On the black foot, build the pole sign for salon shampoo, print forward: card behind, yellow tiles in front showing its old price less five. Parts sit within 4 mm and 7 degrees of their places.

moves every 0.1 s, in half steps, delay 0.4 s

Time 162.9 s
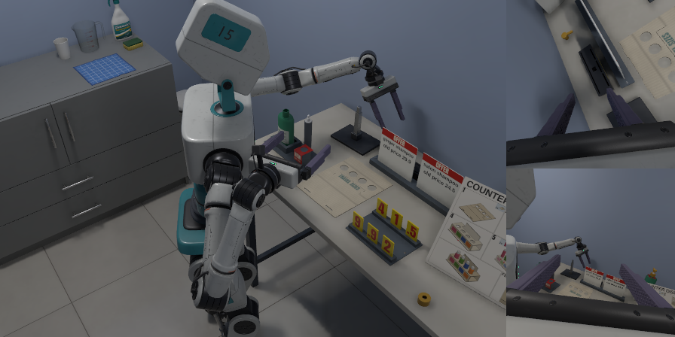C539 R526710539554508584584496446128e463773466 L622796676539587468410528466069e524759700

L501514498492494504500
hold
hold
hold
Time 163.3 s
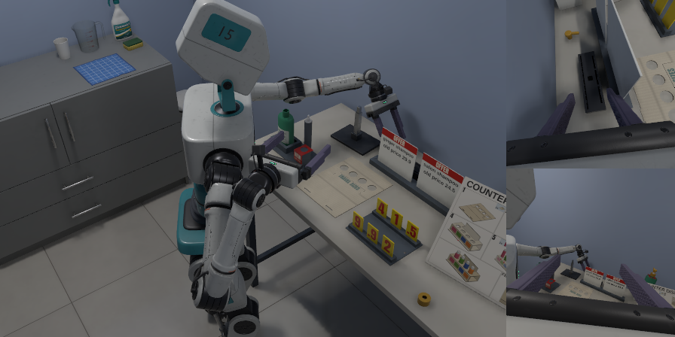C539 R526710539554508584584496446128e463773466 L624811669535581452417503445069e526763693

hold
hold
Le498488512
Le498478518
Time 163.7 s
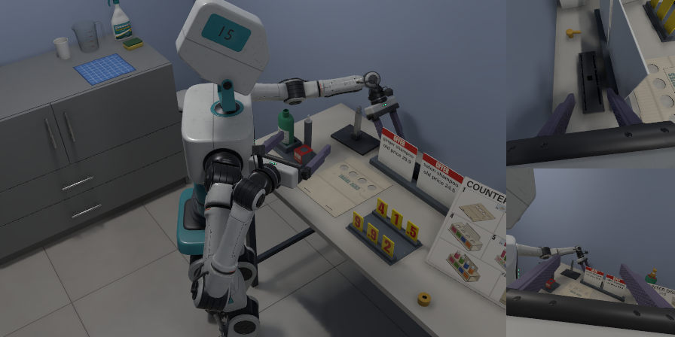C539 R526710539554508584584496446128e463773466 L624813669535579450418499442069e526764692

Le497478516
Le497478514
Le497478514
Le500478511
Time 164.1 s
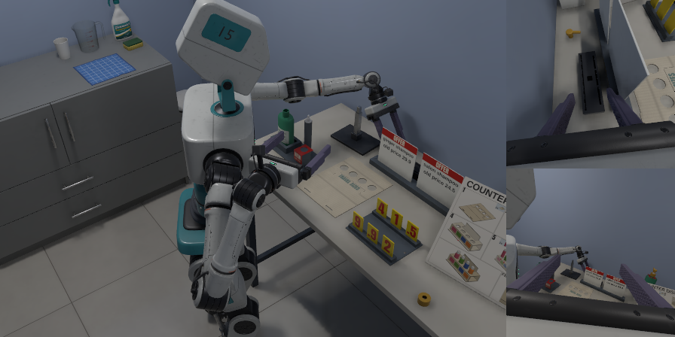C539 R526710539554507584584496446128e463773466 L624813669535580451418500442069e526763693

L500500500e501476509
Le499478508
Le500480506
Le502476505
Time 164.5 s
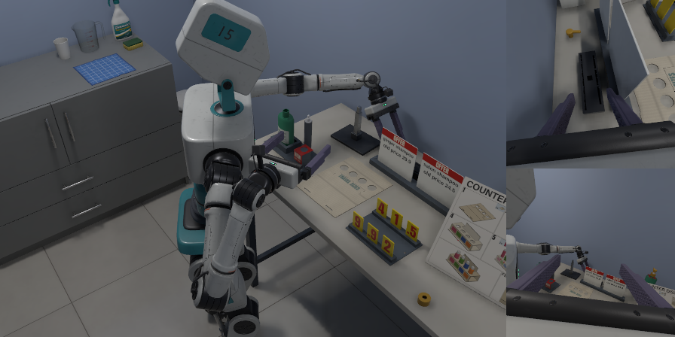C539 R526710539554508584584496446128e463773466 L624813669535580451418500442069e526758697

Le503474503
Le504476501
Le504476499
Le503478499
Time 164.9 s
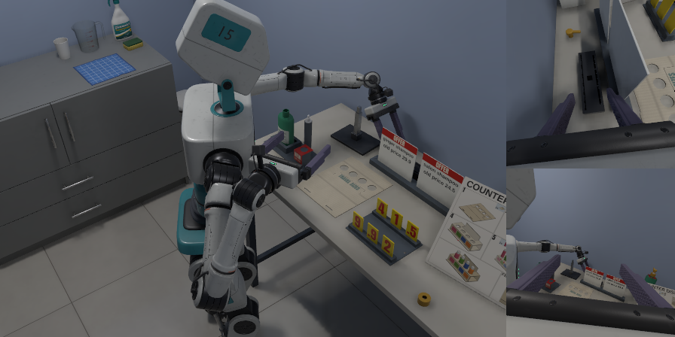C539 R526710539554508584584496446128e463773466 L624813669535580450418500442069e526753699

hold
hold
hold
L502514494500502500494
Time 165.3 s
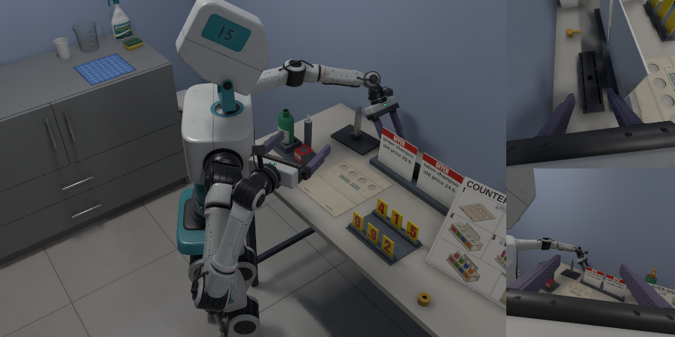C539 R526710539554507584584496446128e463773466 L624813669535580450418500442069e527748699

L507532487
L512550479502500501500
L518558474
L516550480
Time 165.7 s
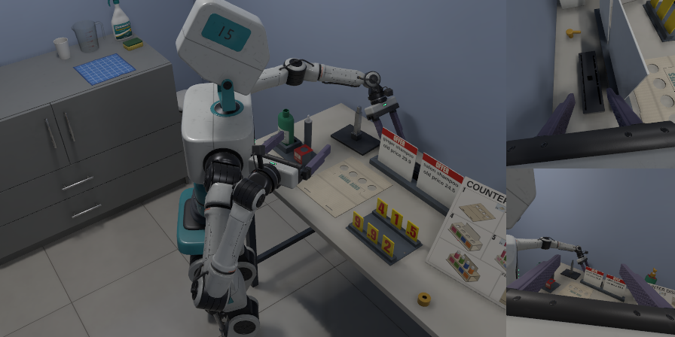C539 R526710539554507584584496446128e463773466 L624813669535580450418500442069e527746699

L509532486
L504514495
hold
L500500500500502500500
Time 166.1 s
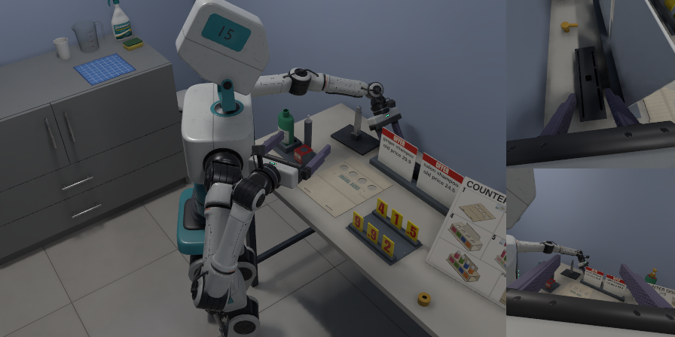C539 R526710539554508584584496446128e463773466 L627824664534580451418500443063e531752691

L500500500500502500460
L500500500500500500460
L500500500500500500460
hold
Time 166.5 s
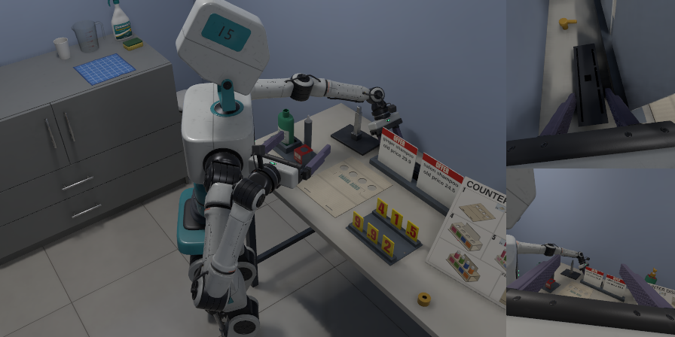C539 R526710539554508584584496446128e463773466 L628827663534580451418500443063e532755686

L500500500500500500460
L500500500500500500490
L500500500500500500490
L500500500500500500490
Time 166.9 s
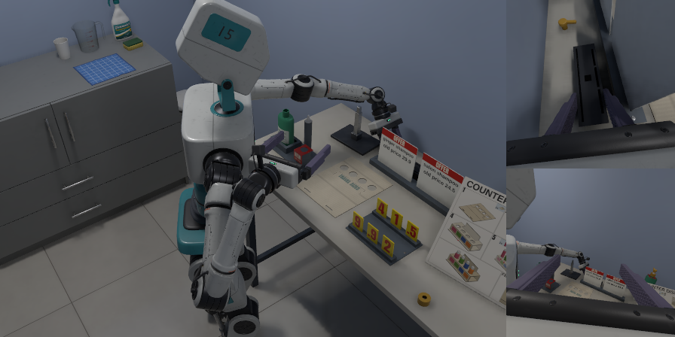C539 R526710539554508584584496446128e463773466 L628827663534580450417500444053e533755685

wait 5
L500494500
L499488502
L501476503501498498500
L499464502
L492446510498500499500
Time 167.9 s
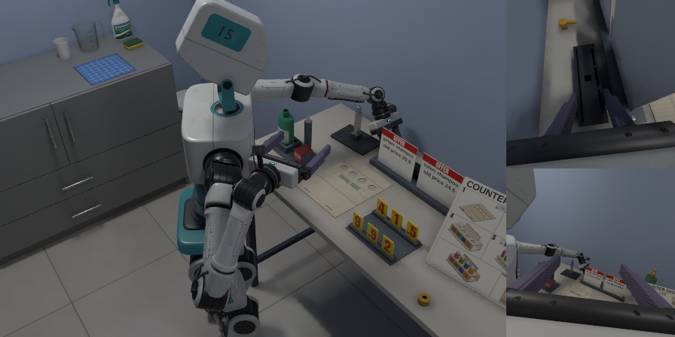C539 R526710539554507584584496446128e463773466 L628827663534580450417500444053e533755685

L484432522
L478418532e470446555
L474410537
L473406541
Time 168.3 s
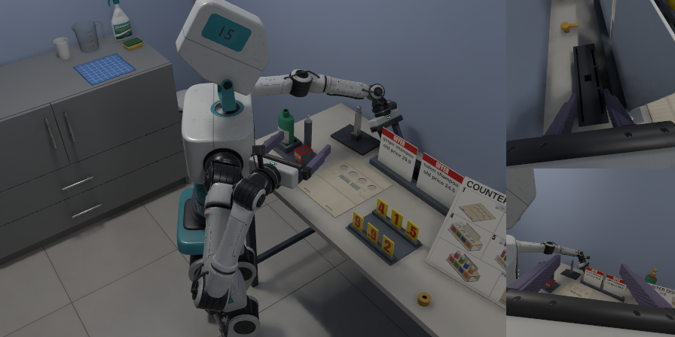C539 R526710539554507584584496446128e463773466 L628822664535580451418501443053e531752690

L473408541
L471410545500498500500
L470414549
L468426554
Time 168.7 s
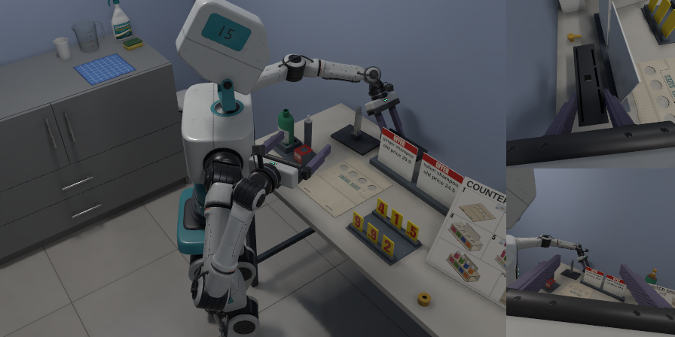C539 R526710539554507584584495446128e463773466 L623805670535580451418501443053e525741701

L469440559497498501500
L470466566498496499500
L470490572500496500500
L466506583500496500500
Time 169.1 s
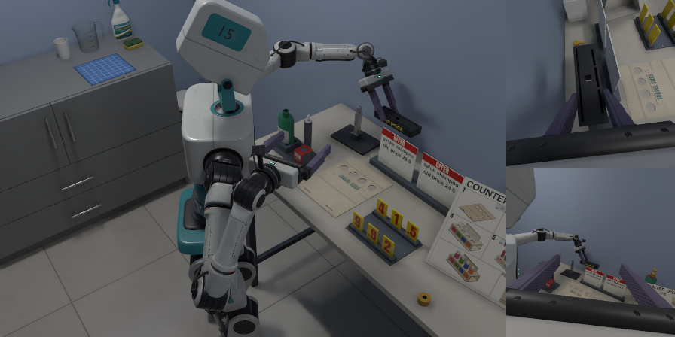C539 R526710539554507584584496446128e463773466 L618788679535580452418501442053e518732710

L465510594500494500500
L463510597500494500500
L462508595500496500500
L465506585
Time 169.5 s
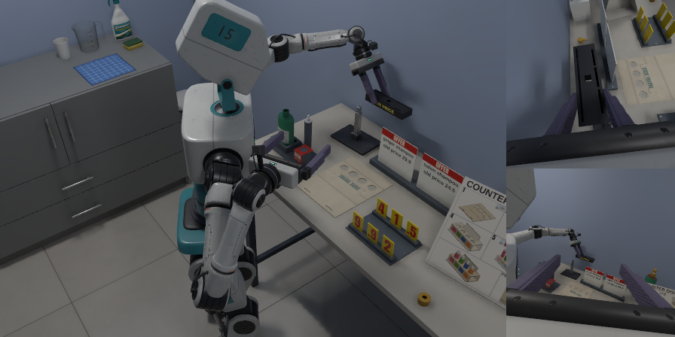C539 R526710539554507584584496446128e463773466 L610777695536580452420500440053e512729715

L469506574500498500500
L479506554
L487504531500498500500
L495500513
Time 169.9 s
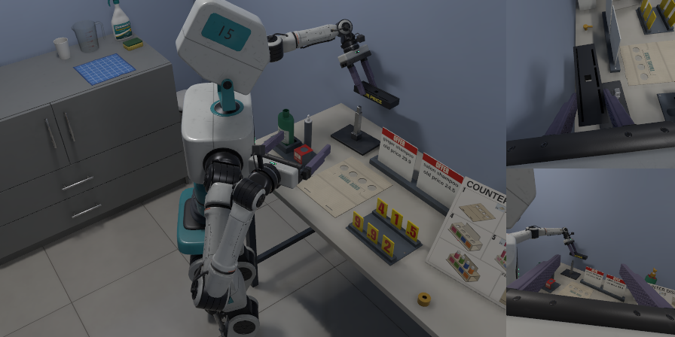C539 R526710539554507584584496446128e463773466 L602779716538580453422500437053e507732719

hold
hold
hold
L494498487
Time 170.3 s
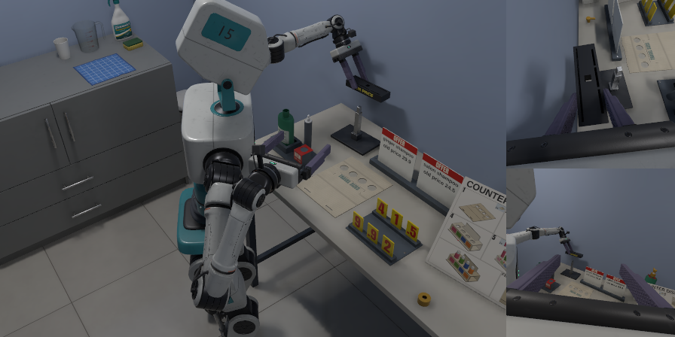C539 R526710539554508584584496446128e463773466 L597781728538580453423500437053e508733718

L488498474e451492529
L477500456
L469502438
L465502430
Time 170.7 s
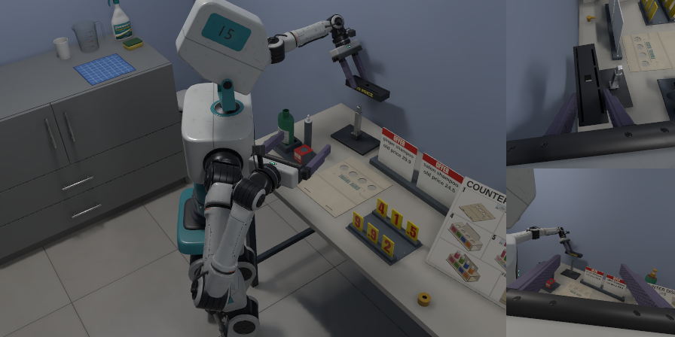C539 R526710539554508584584496446128e463773466 L596781729538580454423500436053e508733718

L467506431
L474506446
L483504464
L491506482
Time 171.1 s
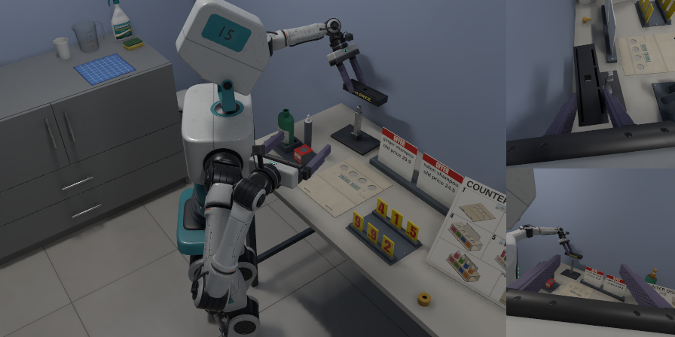C539 R526710539554508584584496446128e463773466 L592781720539580454423501436053e495732726

L498508495
L500506500
hold
hold
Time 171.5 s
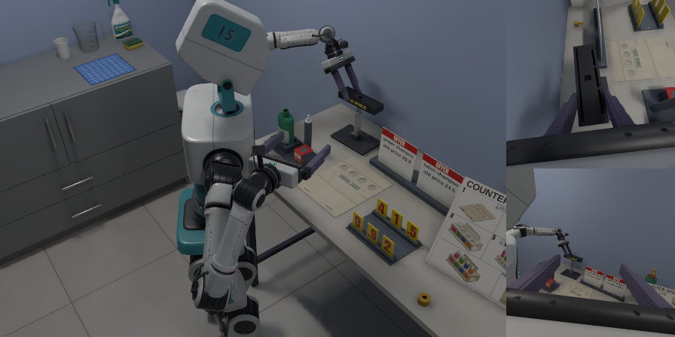C539 R526710539554507584584496446128e463773466 L587782708539580454423501436053e486733730

L500500500
L500502500
L500504500
L500506500
L498508499
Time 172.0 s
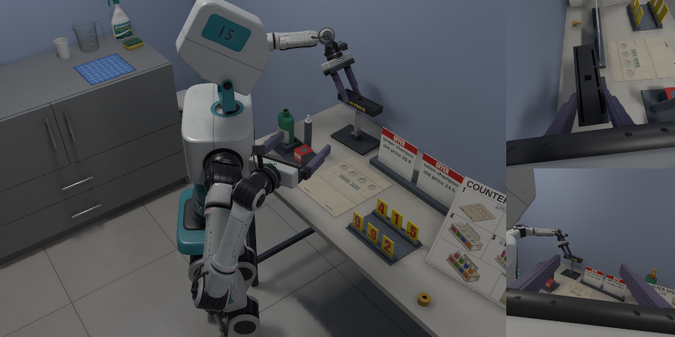C539 R526710539554508584584496446128e463773466 L586784707538580454423500436053e486734730

L498510499
L500510500
L500508500
L500508500
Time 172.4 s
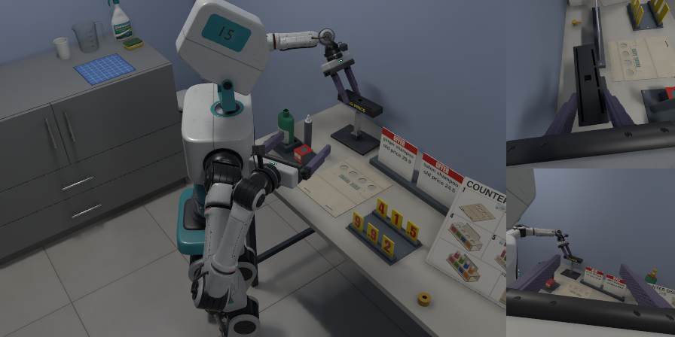C539 R526710539554507584584496446128e463773466 L586785707538580454423500436053e486734730

L500510500
L500510500
L500510500
L500508500
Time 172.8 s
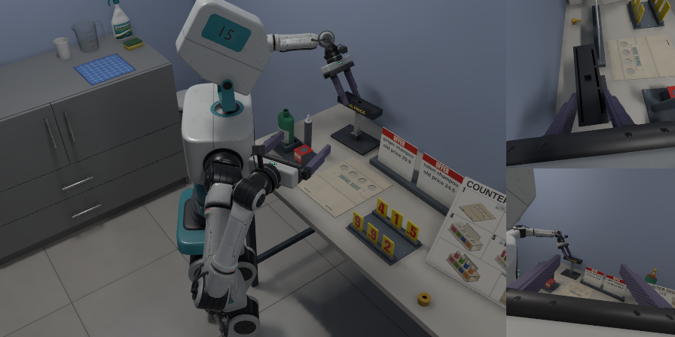C539 R526710539554507584584496446128e463773466 L586787707538580454423500436053e486734730

L500508500
L500510500
hold
L502502501
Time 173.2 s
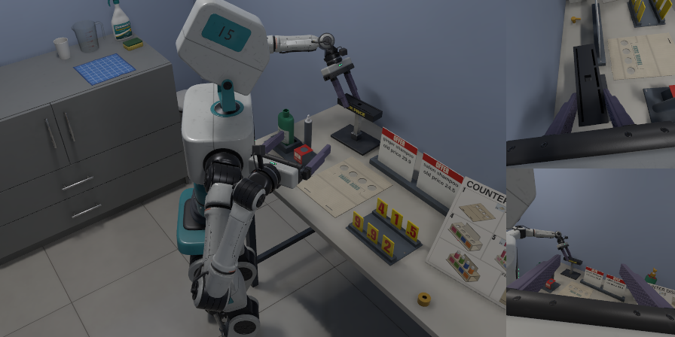C539 R526710539554507584584496446128e463773466 L586790707538580454423500436053e486735730

hold
hold
L500502500502500501521
hold
